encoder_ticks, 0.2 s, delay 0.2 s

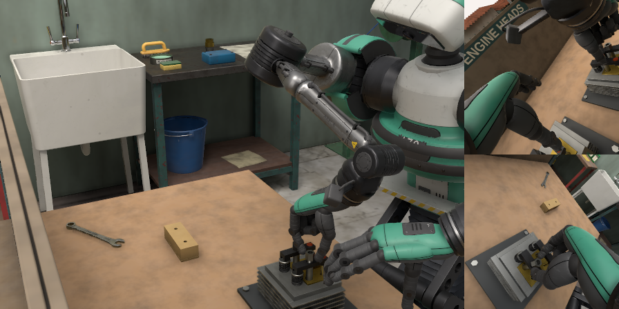R joints 120 -1 -111 90 101 -105 162, 439 16 915, 0 0 -100, 19 -98 0, 10, tips 16 29 124, 15 63 125, 6 45 63, -10 42 57, -22 42 51. L joints 28 35 3 119 72 -81 -25, 503 189 966, 24 -25 -94, -57 75 -35, 96, tips 15 12 123, 21 -106 124, 4 -106 125, -13 -107 122, -28 -104 102. Torso joints 206. Base. Camera 1060 577 1441, -58 -72 -38, -78 63 -2
3417,2040,780,3067,3193,852,3894,10,16,29,124,15,63,125,6,45,63,-10,42,57,-22,42,51,2370,2448,2082,3407,2873,1130,1764,96,15,12,123,21,-106,124,4,-106,125,-13,-107,122,-28,-104,102,206,0,0,2048

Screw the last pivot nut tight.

3425,2050,781,3094,3164,867,3849,13,15,26,124,15,66,125,6,44,70,-10,40,65,-21,40,56,2370,2448,2082,3407,2872,1130,1765,96,15,12,123,21,-106,124,4,-106,125,-13,-107,122,-28,-104,102,206,0,0,2048
